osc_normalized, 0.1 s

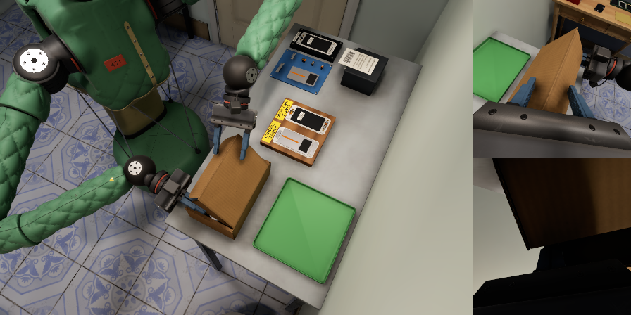R 750 -144 111, 94 30 -12, -30 95 4, 2. L 697 2 175, 43 -61 -67, -83 -55 -4, 63. Base. Camera 1064 -232 996, -37 26 -89, 66 75 -6

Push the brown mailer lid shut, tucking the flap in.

[0.000, 0.000, 0.000, 0.000, 0.000, 0.000, 1.00, 0.003, 0.002, -0.006, 0.000, 0.000, 0.000, -0.15, 0.000, 0.000, 0.000]
